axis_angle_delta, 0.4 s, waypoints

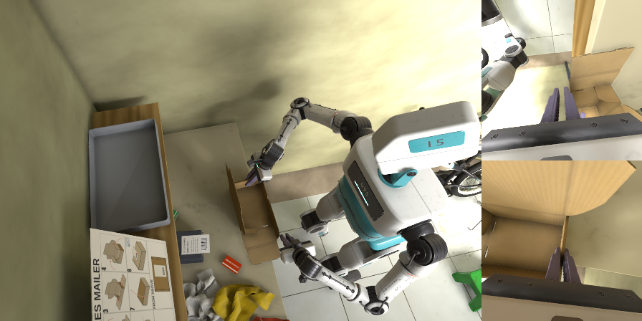R 452 -299 827, 39 -3 -92, -6 -100 0, 8. L 386 -7 827, -1 -64 -77, 100 -5 3, 12. Base. Camera 715 287 2235, -17 -44 -88, -95 32 2

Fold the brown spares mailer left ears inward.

right position: 0.0 0.0 0.0; rotation: 0.97 -0.24 0.02 0.2; gripper: 0.4
left position: 4.4 -3.6 0.2; rotation: 0.86 0.50 0.06 0.8
base: 0.0 0.0 0.0
